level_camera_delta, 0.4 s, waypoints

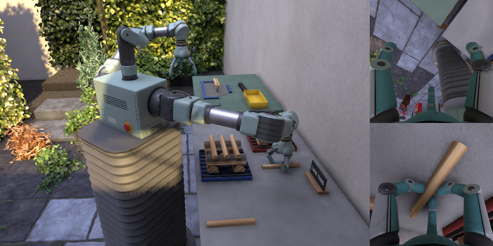R 412 776 1035, 0 100 0, -5 0 100, 23, tips 0 -23 131, 14 11 130, -14 11 131. L -32 472 1575, 0 100 0, 91 0 -40, 142, tips 0 82 147, 71 -41 147, -71 -41 147. Base. Camera 1624, -2 46 89, 100 4 0

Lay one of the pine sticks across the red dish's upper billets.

R496455517501486501484t500505499i497495498m503496498 L501500500 B500500500
